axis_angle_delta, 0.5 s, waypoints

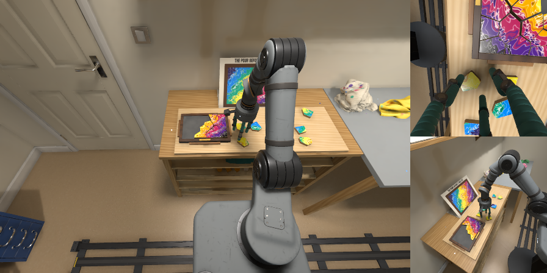R 549 -33 85, 0 0 -100, 70 72 0, 63. Base. Camera 12 167 813, 58 -2 -82, -3 -100 0

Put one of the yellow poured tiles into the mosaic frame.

position: -2.1 -2.0 -1.7; rotation: -0.02 0.04 -1.00 10.8
base: 0.0 0.0 0.0
